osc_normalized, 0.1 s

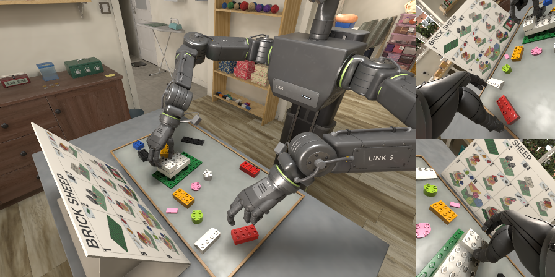R 656 -95 89, 0 -1 -100, 97 23 0, 40, tips 12 13 104, 20 65 105, 5 66 105, -8 34 51, -18 32 47. L 602 215 105, 0 0 -100, -91 41 0, 76, tips 13 5 105, 20 -84 105, 6 -84 105, -8 -34 55, -18 -32 50. Base. Camera 864 376 535, -52 -62 -59, -77 63 1

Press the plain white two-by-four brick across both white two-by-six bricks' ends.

[0.025, 0.006, -0.030, 0.000, 0.000, 0.000, 0.00, 0.000, 0.000, 0.000, 0.000, 0.000, 0.000, 0.000, 0.000, 0.000, 0.000, 0.000, 0.000, 0.000, 0.000, 0.000, 0.000, 0.000, 0.000, 0.000, 0.000, 0.000, -0.88, 0.000, 0.000, 0.000, 0.000, 0.000, 0.000, 0.000, 0.000, 0.000, 0.000, 0.000, 0.000, 0.000, 0.000, 0.000, 0.000, 0.000, 0.000]
